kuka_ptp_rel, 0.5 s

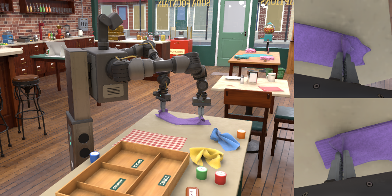R joints 96 13 -121 70 -64 16 84, 621 -185 48, 0 0 -100, -90 44 0, 4. L joints 100 1 -118 101 -61 5 -162, 461 35 48, -1 1 -100, -17 99 1, 4. Torso joints 710. Base. Camera -427 -1655 657, 40 88 -26, 91 -41 0

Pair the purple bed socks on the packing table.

R: PTP_REL {A1 -3.27, A2 -2.01, A3 -0.84, A4 -4.65, A5 1.65, A6 -0.27, A7 -1.61}
R: GRIP(0.0)
L: PTP_REL {A1 -3.01, A2 -0.11, A3 -2.03, A4 -2.68, A5 1.49, A6 -1.94, A7 -2.39}
L: GRIP(0.0)
